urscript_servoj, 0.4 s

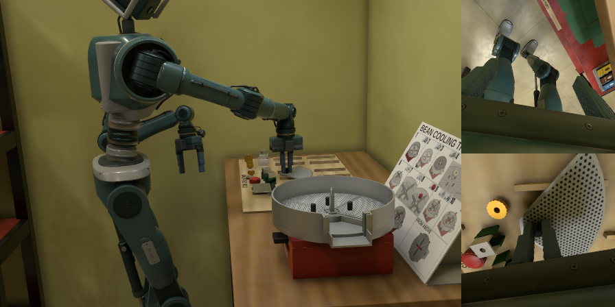R joints 67 -1 -87 46 -110 77 -36, 542 1 37, 0 -1 -100, 99 -10 0, 13. L joints -22 14 -12 135 22 -105 50, 227 156 37, 0 -24 -97, 44 -87 22, 110. Torso joints 485. Base. Camera -139 -1669 549, 27 93 -24, 96 -28 -5
servoj([1.1687, -0.0204, -1.5120, 0.7984, -1.9114, 1.3453, -0.6196]) # right
rq_move(226) # right
servoj([-0.3856, 0.2462, -0.2136, 2.3617, 0.3853, -1.8331, 0.8713]) # left
rq_move(0) # left
set_torso([0.485])
set_base([0.000, 0.000, 0.0000])

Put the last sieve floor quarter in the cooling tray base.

servoj([1.1758, -0.0081, -1.5101, 0.8220, -1.9088, 1.3561, -0.6101]) # right
rq_move(255) # right
set_base([0.000, 0.000, 0.0001])
